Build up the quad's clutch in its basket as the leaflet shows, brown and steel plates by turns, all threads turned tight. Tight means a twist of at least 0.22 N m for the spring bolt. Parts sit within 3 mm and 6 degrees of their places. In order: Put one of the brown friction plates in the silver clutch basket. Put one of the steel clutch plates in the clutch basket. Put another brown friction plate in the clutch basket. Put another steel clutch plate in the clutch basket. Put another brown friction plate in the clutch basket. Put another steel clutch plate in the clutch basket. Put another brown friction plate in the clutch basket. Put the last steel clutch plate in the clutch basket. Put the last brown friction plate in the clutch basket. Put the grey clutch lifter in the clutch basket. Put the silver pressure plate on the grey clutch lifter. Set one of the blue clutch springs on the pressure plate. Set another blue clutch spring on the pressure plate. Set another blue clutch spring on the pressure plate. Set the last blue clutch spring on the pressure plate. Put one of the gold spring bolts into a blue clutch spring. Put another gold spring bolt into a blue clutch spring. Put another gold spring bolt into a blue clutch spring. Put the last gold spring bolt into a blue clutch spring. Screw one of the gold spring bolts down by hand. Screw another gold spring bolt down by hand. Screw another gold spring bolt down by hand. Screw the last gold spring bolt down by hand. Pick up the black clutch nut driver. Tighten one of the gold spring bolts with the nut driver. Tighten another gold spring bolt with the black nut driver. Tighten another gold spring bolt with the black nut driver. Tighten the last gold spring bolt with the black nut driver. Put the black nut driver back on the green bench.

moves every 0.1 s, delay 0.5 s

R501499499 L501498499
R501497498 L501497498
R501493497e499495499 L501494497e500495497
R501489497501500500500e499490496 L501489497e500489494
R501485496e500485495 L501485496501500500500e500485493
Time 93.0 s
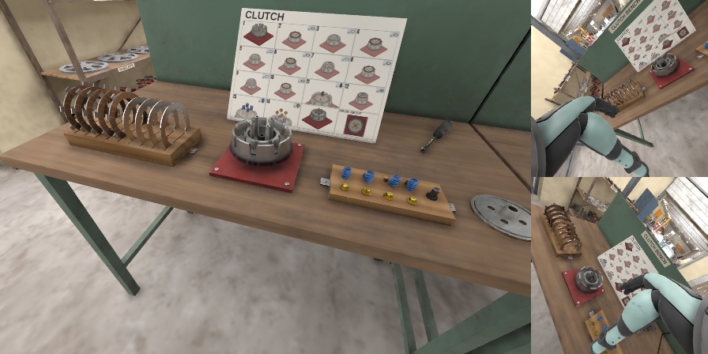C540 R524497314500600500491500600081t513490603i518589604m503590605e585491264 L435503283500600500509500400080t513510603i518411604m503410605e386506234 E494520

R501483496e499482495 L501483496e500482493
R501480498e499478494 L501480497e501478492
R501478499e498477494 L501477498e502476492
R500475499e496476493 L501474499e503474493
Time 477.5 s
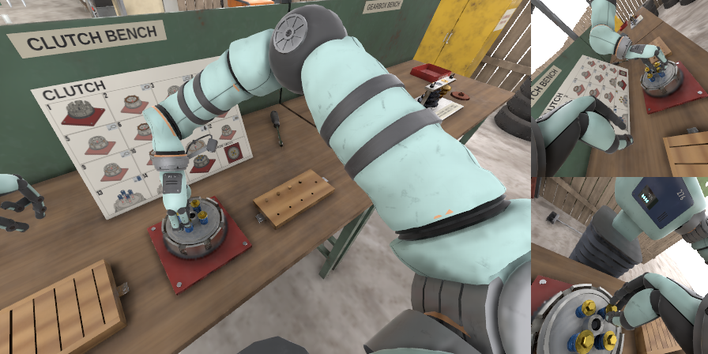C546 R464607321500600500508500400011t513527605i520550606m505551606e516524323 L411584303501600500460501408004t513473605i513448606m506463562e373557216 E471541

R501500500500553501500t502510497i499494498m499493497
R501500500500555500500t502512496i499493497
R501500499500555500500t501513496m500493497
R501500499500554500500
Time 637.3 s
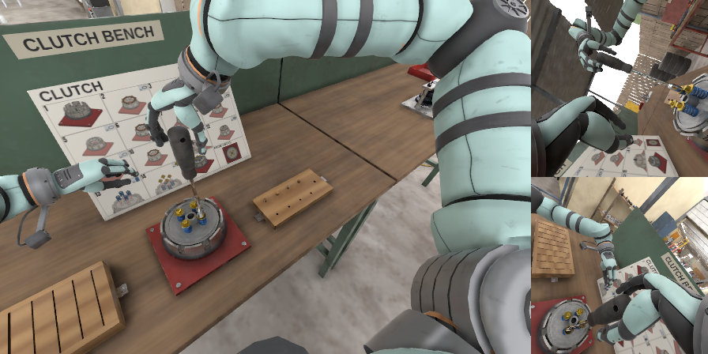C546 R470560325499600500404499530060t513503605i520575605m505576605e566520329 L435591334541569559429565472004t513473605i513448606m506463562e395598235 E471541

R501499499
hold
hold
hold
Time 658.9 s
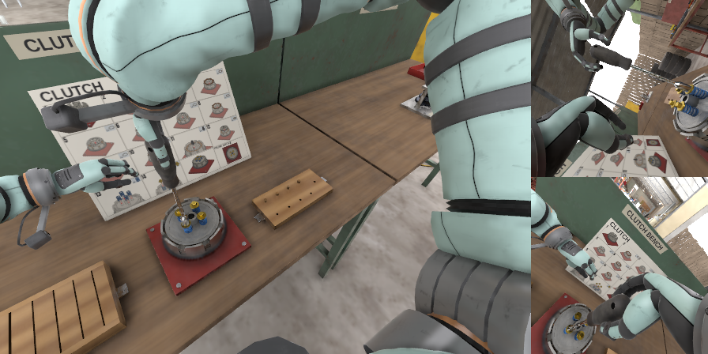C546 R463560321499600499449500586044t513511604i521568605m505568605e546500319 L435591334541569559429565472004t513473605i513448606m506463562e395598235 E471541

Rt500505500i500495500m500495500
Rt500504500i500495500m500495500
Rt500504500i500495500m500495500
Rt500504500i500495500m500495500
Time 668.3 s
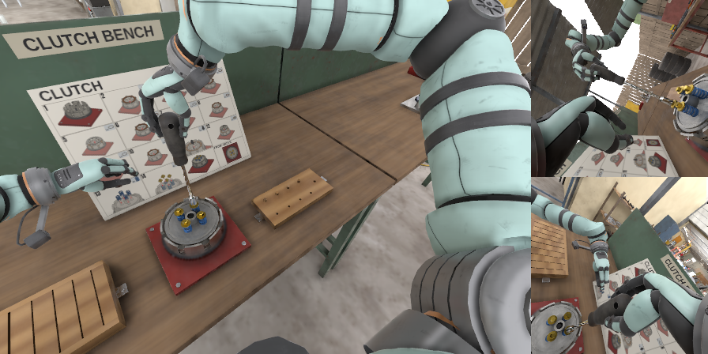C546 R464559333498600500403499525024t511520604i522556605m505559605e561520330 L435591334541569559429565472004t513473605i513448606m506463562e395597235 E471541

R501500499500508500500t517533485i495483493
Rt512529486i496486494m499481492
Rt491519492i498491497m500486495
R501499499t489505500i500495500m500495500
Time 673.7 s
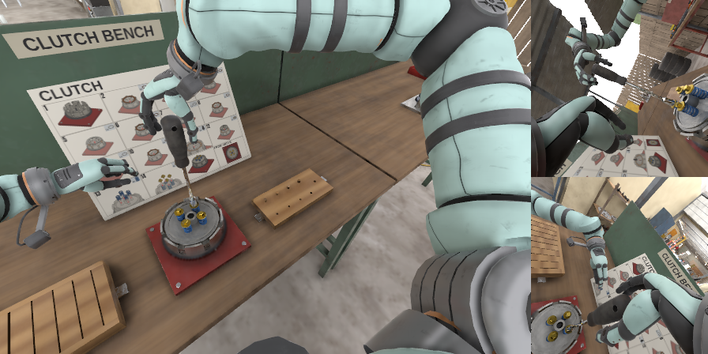C546 R465560333499600500405499530062t512502604i520577605m505576606e561520330 L435591334541569559429565472004t513473605i513448606m506463562e395597235 E471541

R501499499501484500500
R501499499501484500500
R500499499500485499500
R500499499500487499500
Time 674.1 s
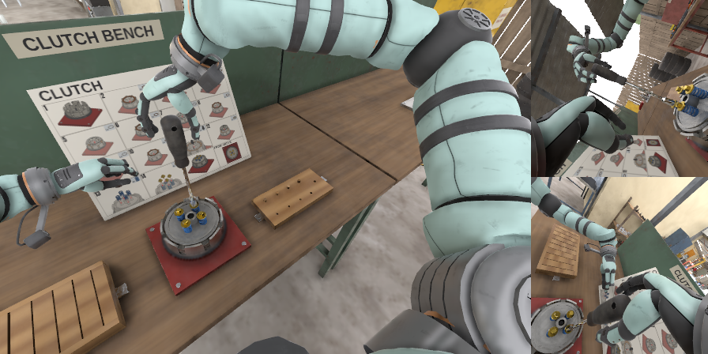C546 R465560333499600500400499506062t512502604i520577605m505576606e561524331 L435591334541569559429565472004t513473605i513448606m506463562e395597235 E471541

R501498498500490500500
R501498498
R501499499500499500500
hold
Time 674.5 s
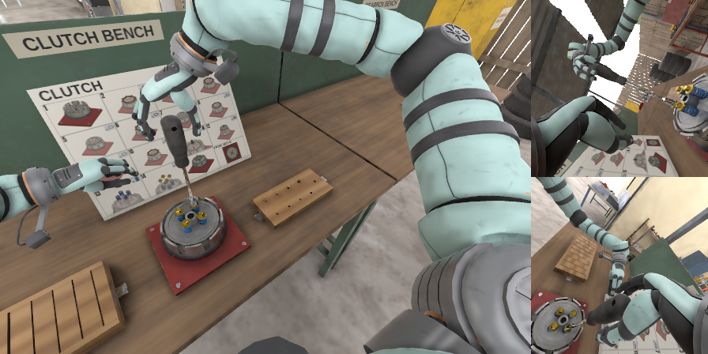C546 R465560333499600500402499481062t512502604i520577605m505576606e559529333 L435591334541569559429565472004t513473605i513448606m506463562e395597235 E471541

Rt500505500i500495500m500495500
hold
Rt500505500i500495500
Rt500505500i500495500m500495500
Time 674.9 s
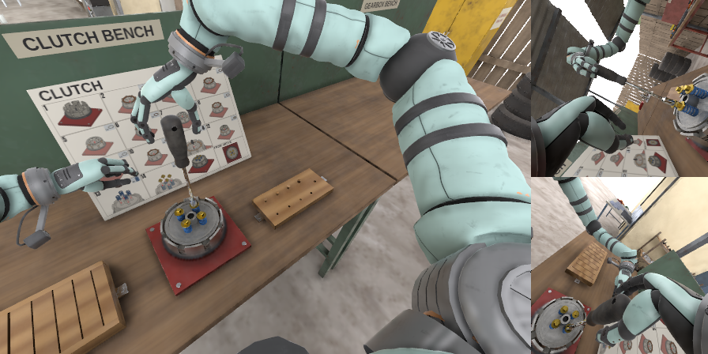C546 R465560333500600500406500467062t512502604i520577605m505576606e557531334 L435591334541569559429565472004t513473605i513448606m506463562e395597235 E471541

Rt500504500i500495500m500495500
Rt500504500i500495500m500495500
Rt500504500i500495500m500495500
Rt500504500i500495500m500494500
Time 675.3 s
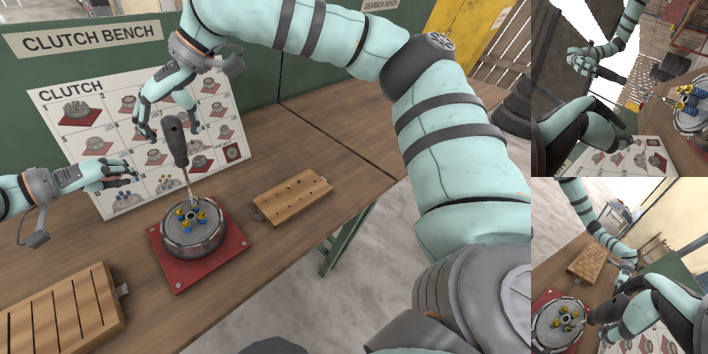C546 R465560333500600500406500467054t512506604i520572605m505572606e557531334 L435591334541569559429565472004t513473605i513448606m506463562e395597235 E471541

Rt500504500i500495500m500494500
Rt500504500i500495500m500494500
Rt500504500i500495500m500494500
Rt500504500i500495500m500494500
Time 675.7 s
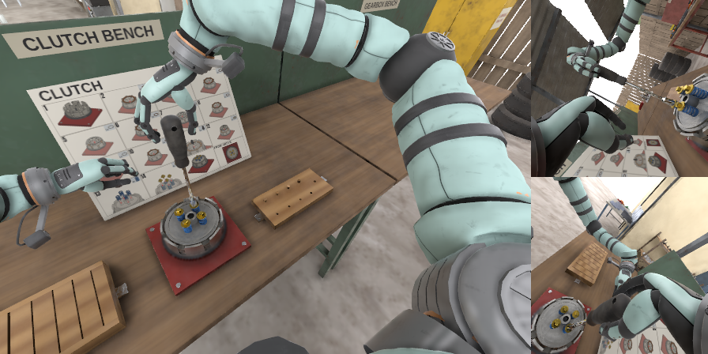C546 R465560333500600500406500467044t512510604i520567605m505567606e557531334 L435591334541569559429565472004t513473605i513448606m506463562e395597235 E471541

Rt500504500i500495500m500494500
Rt500499500i500495500m500499499
Rt500501500i500499500m500498499
Rt501514497i499495498m500493497
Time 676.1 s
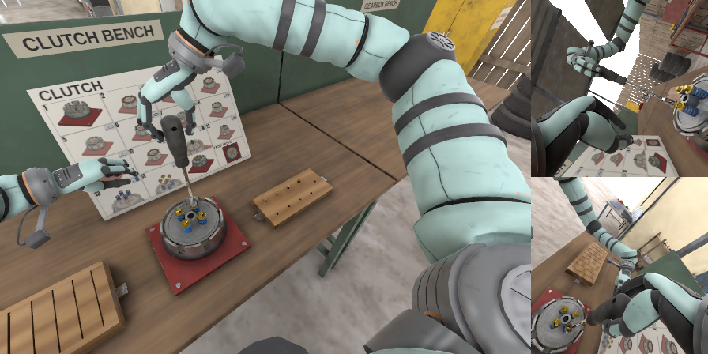C546 R465560333500600500406500467033t513515605i520561605m505560606e557531334 L435591334541569559429565472004t513473605i513448606m506463562e395597235 E471541

Rt503528492i498490496m500487495
Rt504535487i498485495m499484493
Rm499484493
Ri498484495m499483493
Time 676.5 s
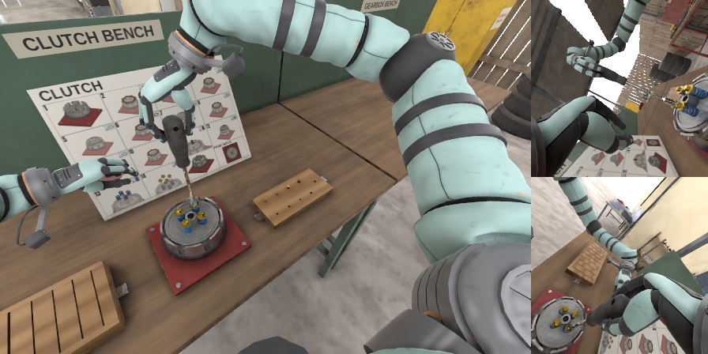C546 R465560333500600500406500467029t512514605i520556606m505556606e557531334 L435591334541569559429565472004t513473605i513448606m506463562e395597235 E471541

Rt503532488
Ri498483494
hold
R500499499500502500500
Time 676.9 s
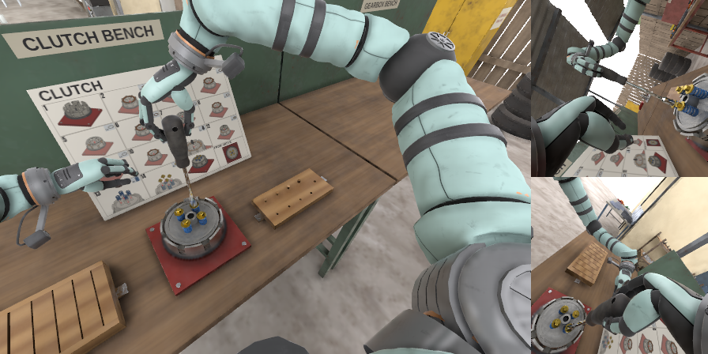C546 R465560333500600500406500467025t513518604i520556605m504555605e557531334 L435591334541569559429565472004t513473605i513448606m506463562e395597235 E471541

R500499499500506500500
R501499499500510500500
R501499499500513500500
R501500498500515500500e506489496
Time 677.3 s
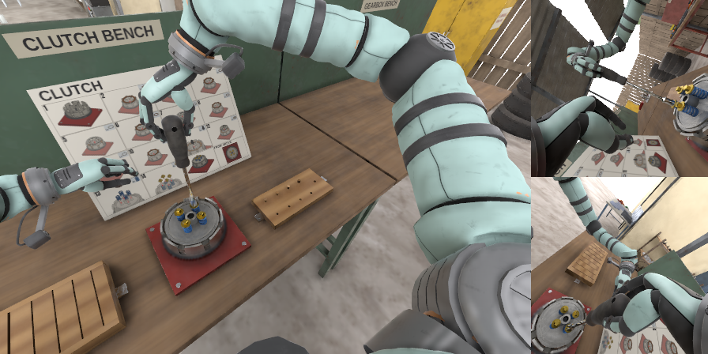C546 R465560333500600500406500467024t513518604i520556605m503555605e557531334 L435591334541569559429565472004t513473605i513448606m506463562e395597235 E471541

R501500499500516500500
R501500499500514500500
R501501499501512500500
R501501500501508500500t509532488m501483492
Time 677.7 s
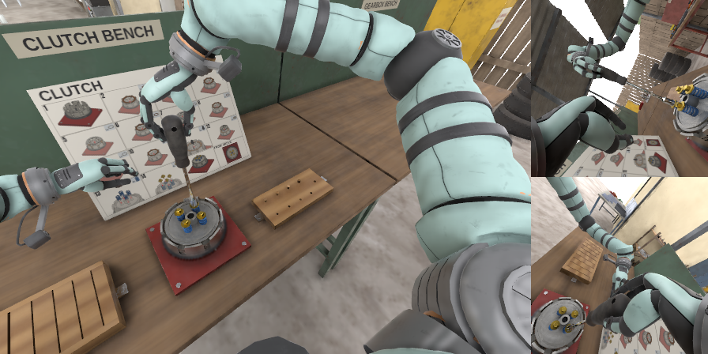C546 R465560333500600500403500477024t511518604i521555605m503555605e558530334 L435591334541569559429565472004t513473605i513448606m506463562e395597235 E471541

hold
R500500499500501500500t512532488i495484494
hold
hold
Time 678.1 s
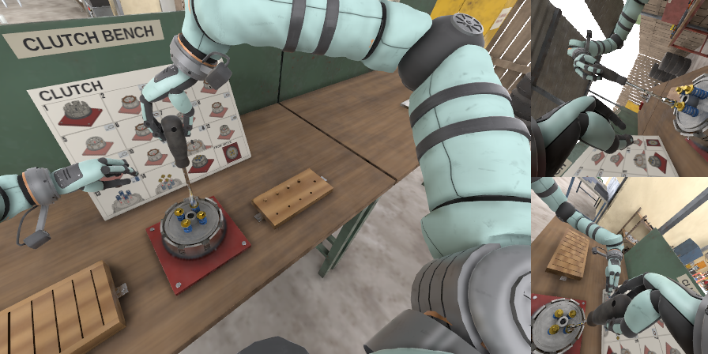C546 R464561333500600500400500499023t507519604i522554605m503555606e560525332 L435591334541569559429565472004t513473605i513448606m506463562e395597235 E471541

R501500499500502500500
R501500499500505500500t513532488
R501500499500507500500
R500500499500508500500t515532488i496483494
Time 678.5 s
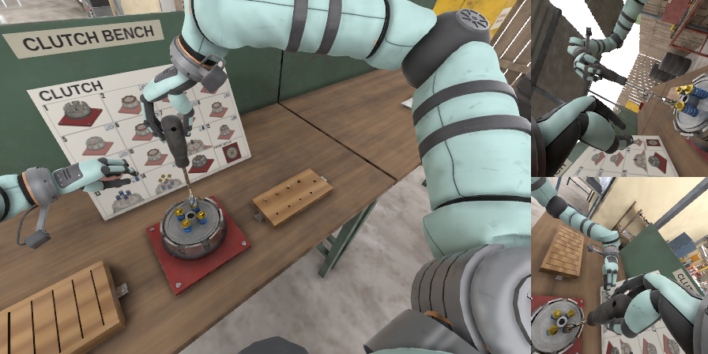C546 R464561333499600500400499504022t507520604i522555605m503554606e561524332 L435591334541569559429565472004t513473605i513448606m506463562e395597235 E471541

R500500499500507499500
R501500499500506499500t517532487
R501500499500504500500
R501500500t519533487
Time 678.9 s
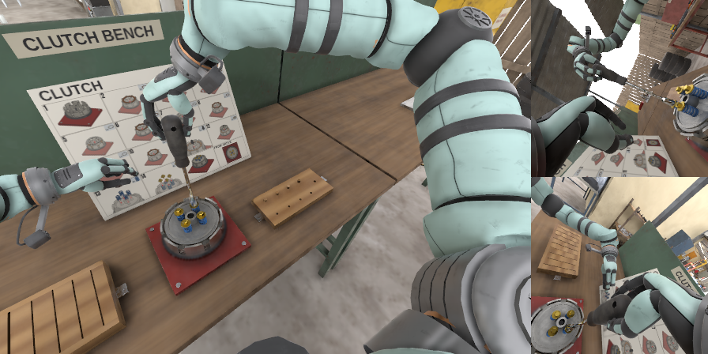C546 R464561333499600500400499509022t506520604i521555605m503554606e561523331 L435591334541569559429565472004t513473605i513448606m506463562e395597235 E471541

hold
hold
Rt520533486i497482493
hold
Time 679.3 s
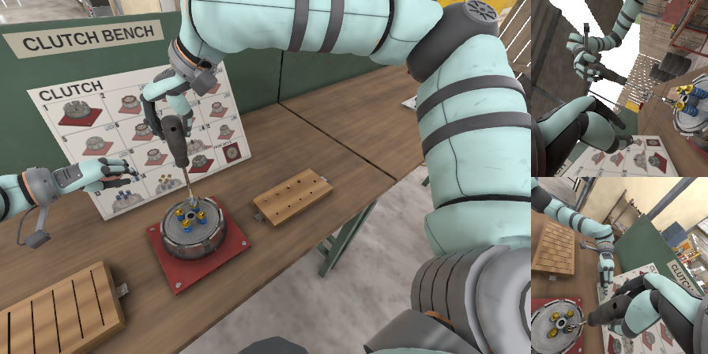C546 R464561333500600500401500517022t504520603i521555605m503555606e561522331 L435591334541569559429565472004t513473605i513448606m506463562e395597235 E471541

Rt514526492i497486495m501487494
Rt505509499i498495499m501496499
Rt499499500i499500500m500501500
Rt500498500i499501500m500502500
Rt500498500i499502500m499503500
Rt501498500i499503500m499503500
Rt502495500i499506500m500507500
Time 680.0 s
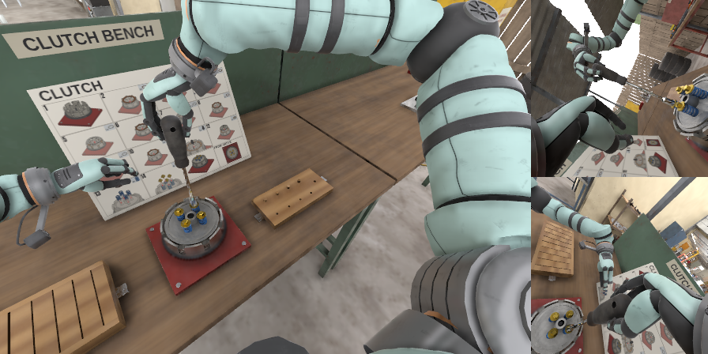C546 R464561333499600500401499517022t506520603i523555605m503554605e561522331 L435591334541569559429565472004t513473605i513448606m506463562e395597235 E471541

Rt506495501i499508500m501507500
Rt507498501i499506500m502506500
Ri499502500m502503500
Rt504502500
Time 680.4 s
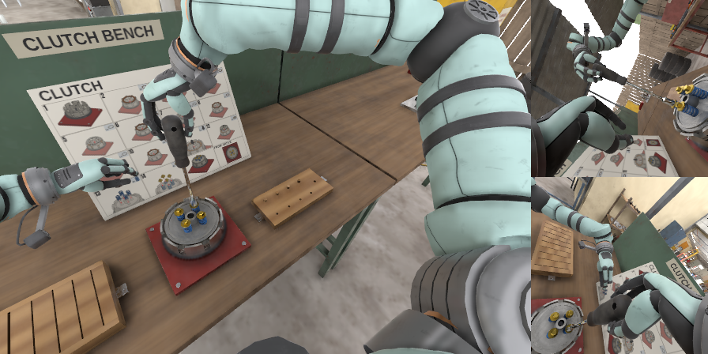C546 R464561333500600500402500518027t504517603i522557605m503556606e561522330 L435591334541569559429565472004t513473605i513448606m506463562e395597235 E471541

hold
hold
R501497499
R501496499t501502500i500497500m501497499
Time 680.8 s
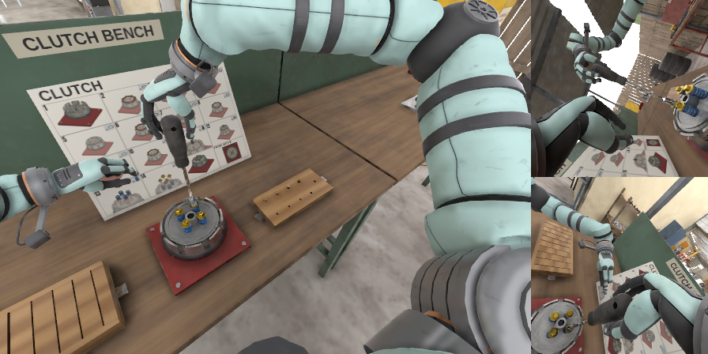C546 R465561333500600500402500518038t509513604i521564605m503563606e561522330 L435591334541569559429565472004t513473605i513448606m506463562e395597235 E471541

Rt500505500i500495500m501494499
Ri500495500m500495500
Rt500504500i500495500m500496500
Rt500498500i500499500m500496500
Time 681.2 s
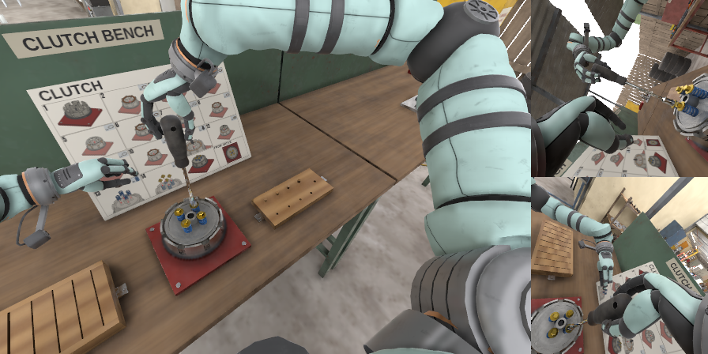C546 R465561333500600500402500518037t512514604i520564605m505564606e561522330 L435591334541569559429565472004t513473605i513448606m506463562e395597235 E471541

Rm500495500
Rt501505499i499496499m500498499
Rt502520496i499491498m500495498
R500498498t502522495i499490498m500494497
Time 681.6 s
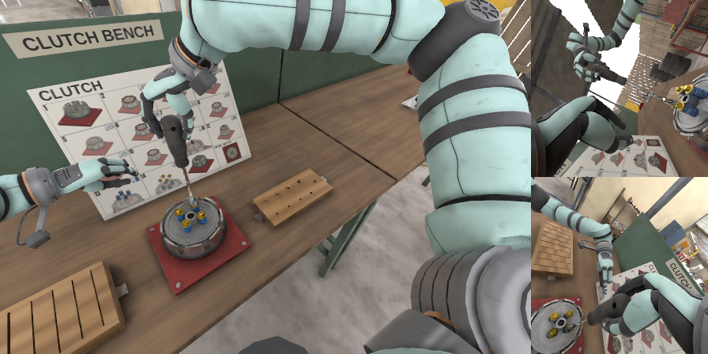C546 R465560333500600500402500518030t512517604i520560605m506560605e561521330 L435591334541569559429565472004t513473605i513448606m506463562e395597235 E471541

R500496498t502523494i499489497m499492497
R501493499t502523493i498487496m499491496
R501492499t502524493i498485496m499489496
R500491499t502524492
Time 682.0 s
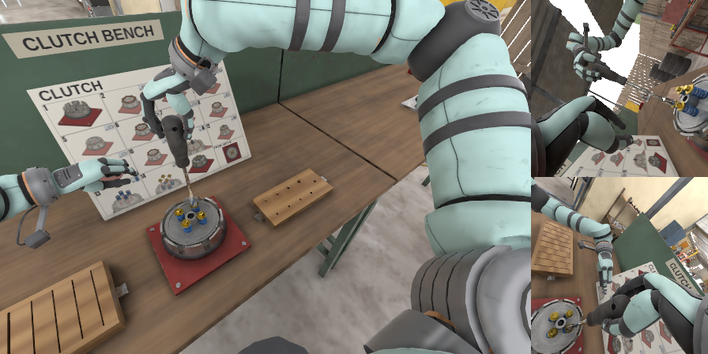C546 R465560333500600500402500518029t513516604i520558605m505557605e561521330 L435591334541569559429565472004t513473605i513448606m506463562e395597235 E471541

R500490499t502525492m500488496
R501490498t503528490i497484495m500487495
R501492498t504531488i497482494m500486494
R501494499t504532487m500485494
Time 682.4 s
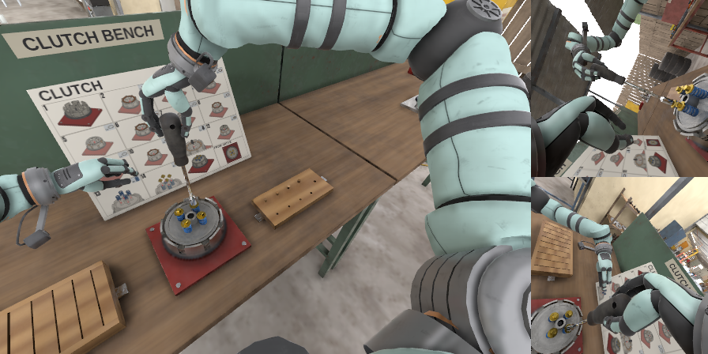C546 R465559333500600500402500518026t513519604i520558605m505557605e561521330 L435591334541569559429565472004t513473605i513448606m506463562e395597235 E471541

R500496499
R500497499
hold
hold
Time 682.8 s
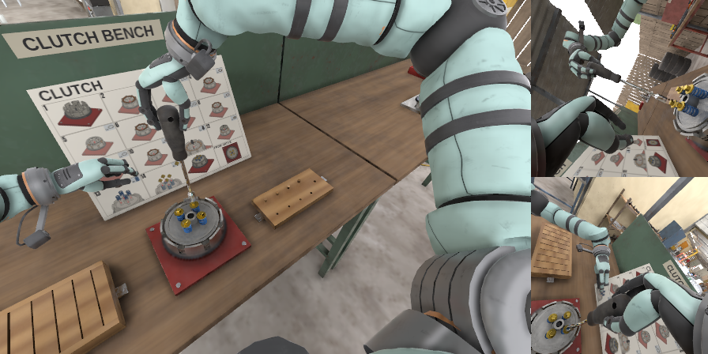C546 R465556333500600500402500518025t512519604i520558605m505557605e561520330 L435591334541569559429565472004t513473605i513448606m506463562e395597235 E471541

hold
hold
hold
hold
R504491502499503501500 L499495497497497501500
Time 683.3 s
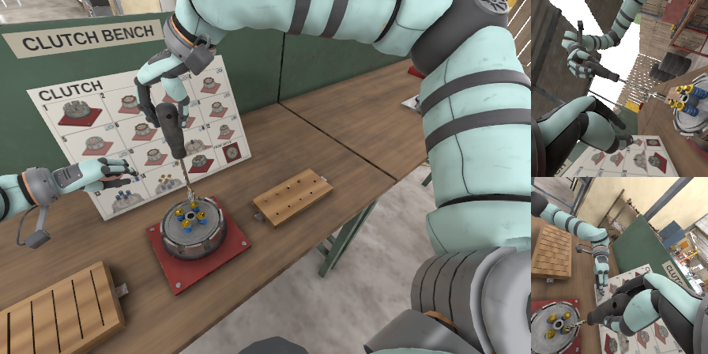C546 R464555333500600500402500518025t512520604i521558605m505557605e561519329 L435591334541569559429565472004t513473605i513448606m506463562e395597235 E471541

R508485506497506503500 L498491494493495502500
R514487512496510505500 L496489491490493503500
R520493519495513506500 L494489489489491503500
R525497525493514507500 L492489487488490503500
R529499530493514507500 L490491486487490504500
R531501533494514507500 L489493485487490504500
R532502533494514507500 L488494483487490503500
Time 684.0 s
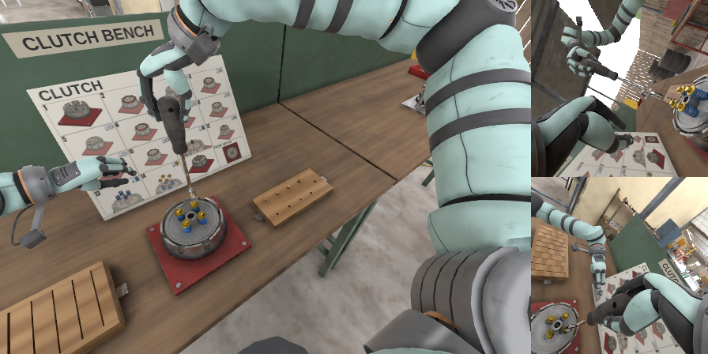C546 R466552334498600498403498523025t512520604i521558605m505557605e563518329 L434589333538573557430563466004t513473605i513448606m506463562e392595234 E471541

R533504533493514507500 L487495481487490503500
R533505534493514507500 L487495481487490504500
R532506534494514507500e518506492 L486496481487490504500
R532507534494514507500 L485497480487490504500
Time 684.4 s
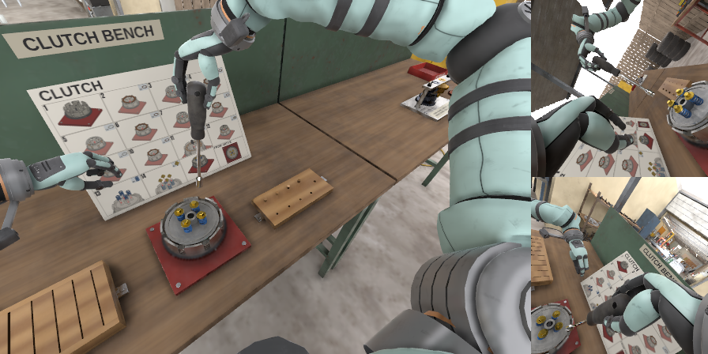C546 R476550345486599490410492543025t512520604i521558605m505557605e575522327 L430586327526584547433551445004t513473605i513448606m506463562e384584230 E471541

R532509533494513506500 L484497478486491503500
R532510532495513506500 L484497478487491503500
R532511532495513507500 L484498478488491503500
R531514532494513507500 L484498478489492503500
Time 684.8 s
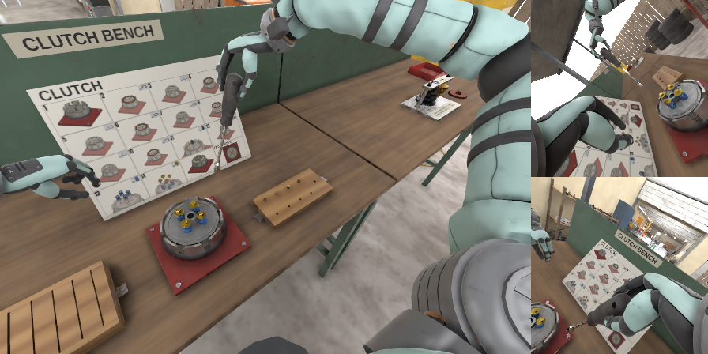C546 R490553361472595484423488562025t512520604i521558605m505557605e586526323 L423584319514593533441535427004t513473605i513448606m506463562e377573224 E471541

R530517531494513506500i497481493m500485493 L486498481491493503500
R529519530494513506500 L489498486493495502500
R528521529495513506500 L494499492496498501500
R527524527495513506500
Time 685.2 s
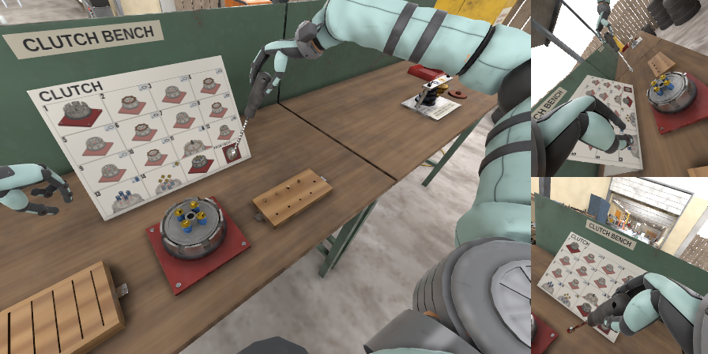C546 R503557376459590483438487578025t512520604i521558605m505557605e593530320 L416584310506599515452516414004t513473605i513448606m506463562e374562219 E471541

R524526524495512506500e498510504
R520526520495511505500
R516525515496509504500
R512525511497507504500
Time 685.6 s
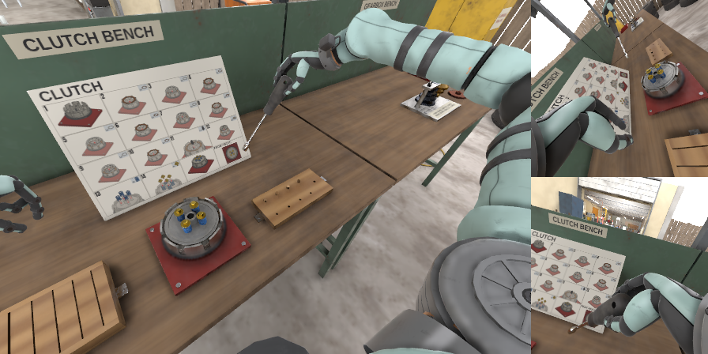C546 R517565391447583483456490589025t512520604i521558605m505557605e596534319 L409584302501600501461502408004t513473605i513448606m506463562e372555214 E471541

R509524508498507503500e499519504 Le500502502
R507524506498506503500e499523504
R506524504498505502500e499522503
R504523502498504502500
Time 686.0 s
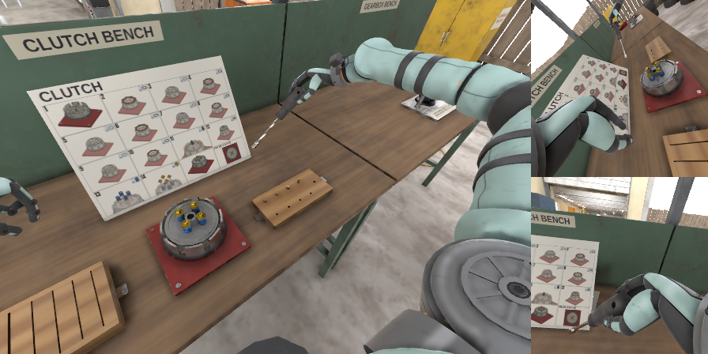C546 R527577403437577487474495596025t512520604i521558605m505557605e595539321 L409584301500600500461500408004t513473605i513448606m506463562e372555213 E471541

R502520501499503502500
R501515500500502501500
R501511499
R500508498
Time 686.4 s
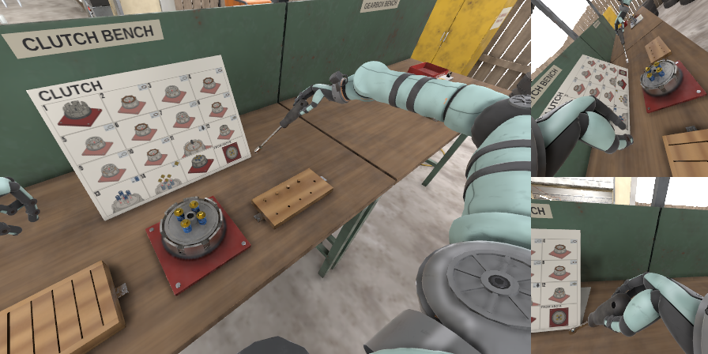C546 R532588407432573491484498599025t512520604i521558605m505557605e596547322 L409584301500600500461500408004t513473605i513448606m506463562e372555213 E471541

R499504498
hold
R500498498
hold
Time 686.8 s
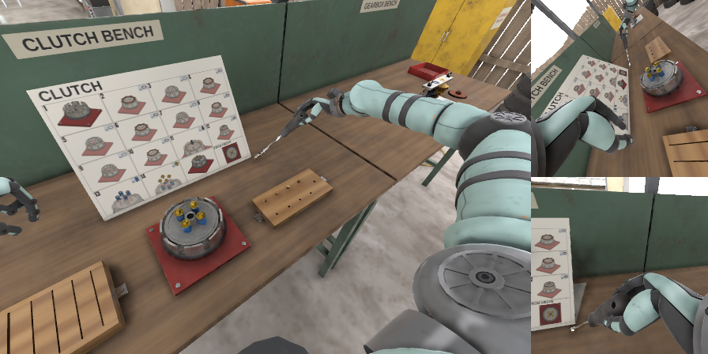C546 R533598409430571492489500599025t512520604i521558605m505557605e595553322 L409584301500600500461500408004t513473605i513448606m506463562e372555213 E471541

hold
hold
hold
R499497499 L499499498
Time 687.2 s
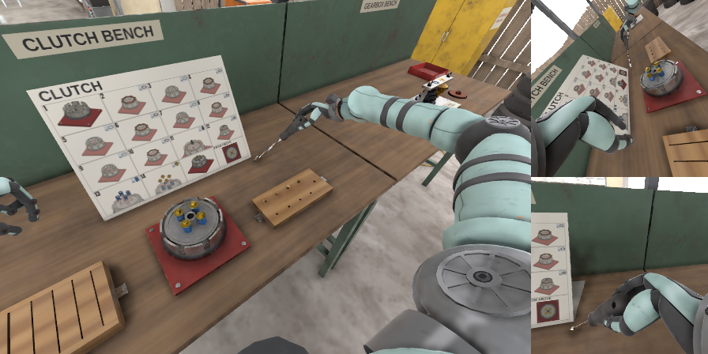C546 R533601409430571493489500599025t512520604i521558605m505557605e595555323 L409584301500600500461500408004t513473605i513448606m506463562e372555213 E471541

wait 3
R507506499500500497500t504525491i497484495m500488495
R514515499500500494500t504520494i497487496m501491496
R516519499501500493500t503516496i497489497m501493498
R516521500501500492500t502514497i497490498m501494498
R514521500501500491500t501512497i498491498m500496498
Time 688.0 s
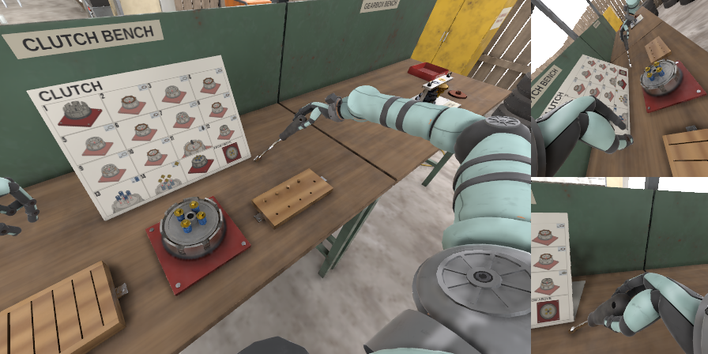C546 R533601409430571493489500599025t512520604i521558605m505557605e595554323 L409584301500600500461500408004t513473605i513448606m506463562e372555213 E471541

R511522499501500491500t500511497i499492498m500496498
R509523499501500492500t500510498i499493498m500497498
R508522499501500492500t500507499i500495499m500498499
R507520499501500492500t500507499
